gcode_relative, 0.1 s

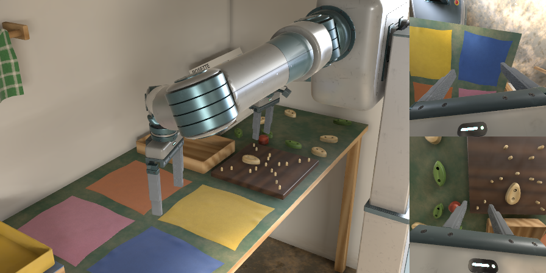R 452 -239 88, 9 -2 -100, 15 99 -1, 60. L 336 472 223, 0 0 -100, -26 96 0, 128. Base. Camera -358 1290 890, 52 -74 -43, -82 -57 -2

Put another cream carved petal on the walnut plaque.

T1 G91 G1 X3.2 Y-22.6 Z-0.3 A-0.2 B-0.9 C-1.3 S60.4
